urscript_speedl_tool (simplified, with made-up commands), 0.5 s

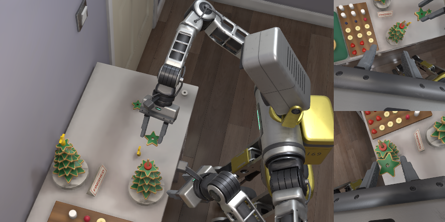R 31 1310 762, -21 82 -53, -92 0 38, 48. L 106 1206 548, -43 82 38, 66 0 75, 55. Base. Camera 1564, 5 84 55, 100 -6 0

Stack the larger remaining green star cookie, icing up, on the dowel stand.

right: speedl(in_tool([0.091, -0.024, 0.076, 0.05, 0.00, -0.07]), a=5)
right: rq_move(149)
left: speedl(in_tool([0.000, 0.000, 0.000, 0.00, 0.00, 0.00]), a=5)
left: rq_move(127)
set_base([0.000, 0.000, 0.000])
